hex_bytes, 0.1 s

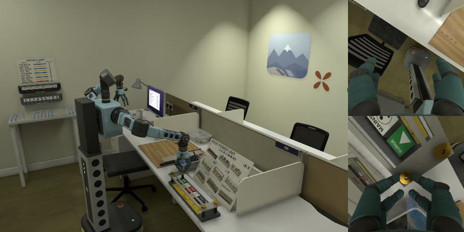R 45 833 1571, 0 100 -1, -97 0 23, 20, tips 18 -17 131, 19 19 131, -19 13 129, -19 -12 130. L -486 545 2270, 0 100 1, 83 1 -56, 112, tips 19 66 131, 19 -66 131, -19 -66 131, -19 66 131. Base. Camera 1672, -1 28 96, 100 2 0

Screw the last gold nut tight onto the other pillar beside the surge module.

8067CA8028077FEAAAF747FF8107F88007ED7F68007F07F880080E7F8800800800800800800000800800800800800800800800800800800800800800800
